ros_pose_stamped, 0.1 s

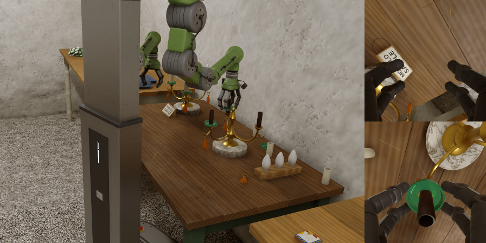R 499 -113 179, 0 0 -100, -100 -2 0, 45, tips 19 -30 147, 18 31 146, -18 31 146, -18 -31 146. L 440 407 188, 0 0 -100, -55 83 0, 63, tips 19 40 147, 18 -39 146, -18 -40 147, -18 40 146. Base. Camera -895 -1159 722, 67 66 -34, 71 -70 5
right_pose: {position: {x: 0.4987, y: -0.1133, z: 0.1789}, orientation: {x: 0.713, y: -0.702, z: 0.000, w: 0.001}}
right_gripper: {position: 0.0452}
right_thumb: {thumb_x: 0.0186, thumb_y: -0.0301, thumb_z: 0.1467}
right_index: {index_x: 0.0184, index_y: 0.0311, index_z: 0.1464}
right_middle: {middle_x: -0.0184, middle_y: 0.0315, middle_z: 0.1464}
right_ring: {ring_x: -0.0184, ring_y: -0.0309, ring_z: 0.1465}
left_pose: {position: {x: 0.4404, y: 0.4069, z: 0.1876}, orientation: {x: 0.289, y: -0.957, z: 0.001, w: 0.002}}
left_gripper: {position: 0.0634}
left_thumb: {thumb_x: 0.0188, thumb_y: 0.0399, thumb_z: 0.1465}
left_index: {index_x: 0.0184, index_y: -0.0395, index_z: 0.1464}
left_middle: {middle_x: -0.0184, middle_y: -0.0397, middle_z: 0.1466}
left_ring: {ring_x: -0.0184, ring_y: 0.0398, ring_z: 0.1464}
base: {forward: 0.0000, left: 0.0000, turn_left: 0.000}

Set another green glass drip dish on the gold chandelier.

right_pose: {position: {x: 0.5006, y: -0.1217, z: 0.2233}, orientation: {x: 0.720, y: -0.694, z: 0.000, w: 0.001}}
right_gripper: {position: 0.0549}
right_thumb: {thumb_x: 0.0186, thumb_y: -0.0376, thumb_z: 0.1467}
right_index: {index_x: 0.0184, index_y: 0.0376, index_z: 0.1464}
right_middle: {middle_x: -0.0184, middle_y: 0.0385, middle_z: 0.1464}
right_ring: {ring_x: -0.0184, ring_y: -0.0379, ring_z: 0.1465}
left_pose: {position: {x: 0.4400, y: 0.4070, z: 0.1878}, orientation: {x: 0.289, y: -0.957, z: 0.001, w: 0.001}}
left_gripper: {position: 0.0637}
left_thumb: {thumb_x: 0.0188, thumb_y: 0.0393, thumb_z: 0.1465}
left_index: {index_x: 0.0184, index_y: -0.0397, index_z: 0.1465}
left_middle: {middle_x: -0.0184, middle_y: -0.0400, middle_z: 0.1466}
left_ring: {ring_x: -0.0184, ring_y: 0.0393, ring_z: 0.1465}
base: {forward: -0.0003, left: -0.0001, turn_left: 0.000}
